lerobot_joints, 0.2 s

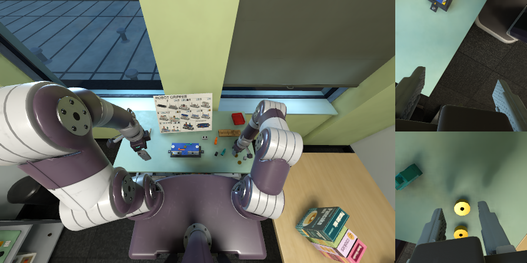R joints 15 46 47 81 5 6 -50, 384 -276 55, 0 1 -100, 50 -87 -1, 46. L joints 15 -7 20 135 0 33 -85, 275 244 349, 0 0 -100, -94 -33 0, 94. Torso joints 834. Base. Head 0 58. Camera 11 -1 916, 53 0 -85, 0 -100 0
{"right_j1.pos": 15.4, "right_j2.pos": 46.2, "right_j3.pos": 46.6, "right_j4.pos": 81.2, "right_j5.pos": 4.9, "right_j6.pos": 6.2, "right_j7.pos": -50.3, "right_grip.pos": 49, "left_j1.pos": 14.5, "left_j2.pos": -7.4, "left_j3.pos": 19.7, "left_j4.pos": 135.2, "left_j5.pos": 0.0, "left_j6.pos": 32.6, "left_j7.pos": -84.9, "left_grip.pos": 100, "t1.pos": 834.0, "forward.pos": 0.0, "left.pos": 0.0, "turn_left.pos": 0.0, "pan.pos": 0.1, "tilt.pos": 57.7}

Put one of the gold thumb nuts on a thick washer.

{"right_j1.pos": 15.4, "right_j2.pos": 46.4, "right_j3.pos": 46.4, "right_j4.pos": 81.3, "right_j5.pos": 3.8, "right_j6.pos": 5.8, "right_j7.pos": -49.1, "right_grip.pos": 49, "left_j1.pos": 14.5, "left_j2.pos": -7.4, "left_j3.pos": 19.7, "left_j4.pos": 135.3, "left_j5.pos": -0.1, "left_j6.pos": 32.6, "left_j7.pos": -84.8, "left_grip.pos": 100, "t1.pos": 834.0, "forward.pos": 0.0, "left.pos": -0.2, "turn_left.pos": 0.0, "pan.pos": 0.0, "tilt.pos": 57.7}
